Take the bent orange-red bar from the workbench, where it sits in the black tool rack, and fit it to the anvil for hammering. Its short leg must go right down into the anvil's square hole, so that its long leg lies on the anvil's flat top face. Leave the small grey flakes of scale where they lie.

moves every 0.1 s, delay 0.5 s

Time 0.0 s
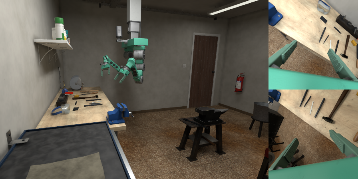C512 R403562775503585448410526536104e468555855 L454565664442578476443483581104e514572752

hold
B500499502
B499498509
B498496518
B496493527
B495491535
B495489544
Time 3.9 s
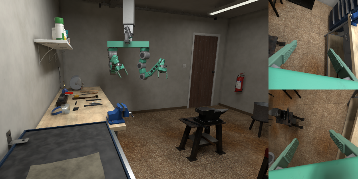C512 R468562749549585482430526434104e422555841 L590565749498578438403483482104e535572840

R448513504505518509493
R448514504505518508500
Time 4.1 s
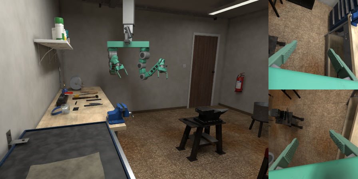C512 R466562749547586481428526436104e422555841 L590565749498578438403483482104e535572840

R449514504504518508497
R448514504503518508500
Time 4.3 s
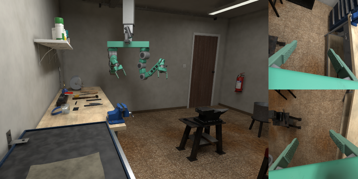C512 R458565749542588480422525443102e421555843 L590565749498578438403483482104e535572840

R448514504503518509497
R448514504502518508500
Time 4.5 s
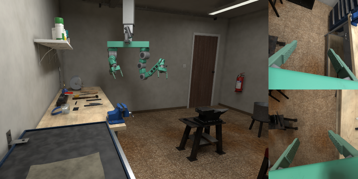C512 R448567750535591479414522454095e420555845 L590565749498578438403483482104e535572840

R448513504501519508496
R448513504500519508500
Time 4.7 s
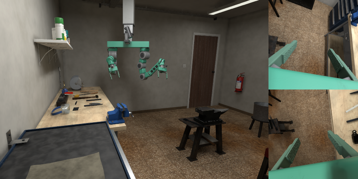C512 R437570751527594478408519466091e420555848 L590565749498578438403483482104e535572840

R448513504500519508497
R449513504500518508500
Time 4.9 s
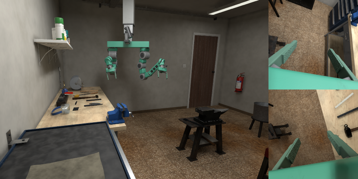C512 R427573752519595477403514478088e420556850 L590565749498578438403483482104e535572840

R449512504499518508496
R448512504497518508500
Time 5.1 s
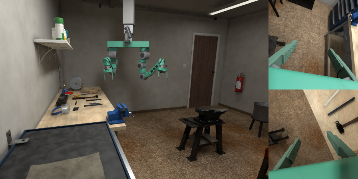C512 R416576752511597476401509491084e420556851 L590565749498578438403483482104e535572840

R448512504497519508497
R448512503496519508500
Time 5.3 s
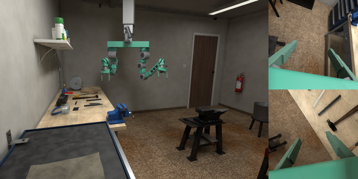C512 R405579753502597476400504505080e420558852 L590565749498578438403483482104e535572840

R448511503496518508500
R449511504495517508500
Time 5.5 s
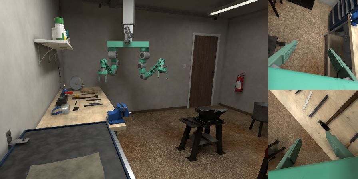C512 R395581754494597476402499518077e420559853 L590565749498578438403483482104e535572840

R448512504494518509500
R449512503494518509500
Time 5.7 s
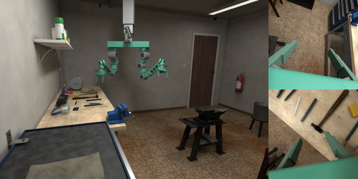C512 R384584755486596475405494530073e420560853 L590565749498578438403483482104e535572840

R449511504493517508500
R448510503492517508500
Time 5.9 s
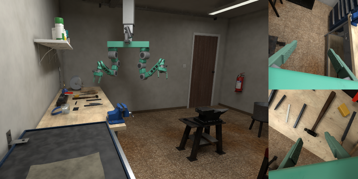C512 R374586756478594475410490543072e420562853 L590565749498578438403483482104e535572840

R448511504492517508500
R448511503491517508500
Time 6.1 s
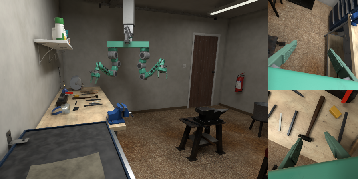C512 R363589757470592476417487554072e420563853 L590565749498578438403483482104e535572840

R449510503490516509500
R450510504490515509500
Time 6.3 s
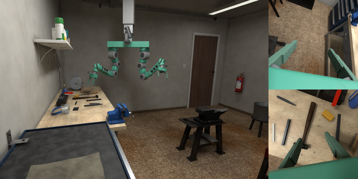C512 R352591758462589476426485565072e420564852 L590565749498578438403483482104e535572840

R450510504490515508500
R451509503489514508500
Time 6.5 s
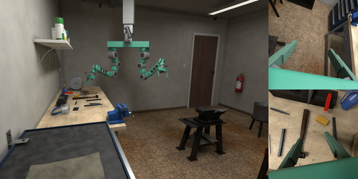C512 R342594759454586477435486574072e420565851 L590565749498578438403483482104e535572840

R455508502489513508500
R465507502491510506500
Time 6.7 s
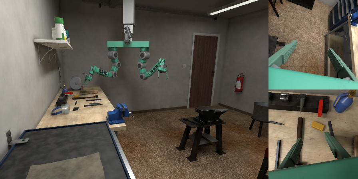C512 R331596760447582477445487583072e418566849 L590565749498578438403483482104e535572840

R476505501494507504500
R488502500497503503500
